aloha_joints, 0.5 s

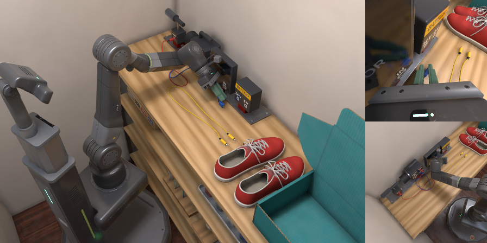R joints 11 25 90 -51 67 82, 499 -290 45, -2 -73 -69, -94 -22 27, 10. Torso joints 249. Camera -485 -849 1110, 54 42 -73, 59 -81 -3
[0.192, 0.431, 1.579, -0.898, 1.161, 1.423, 0.09, 0.249]

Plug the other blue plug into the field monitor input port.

[0.192, 0.447, 1.597, -0.913, 1.144, 1.450, 0.09, 0.249]
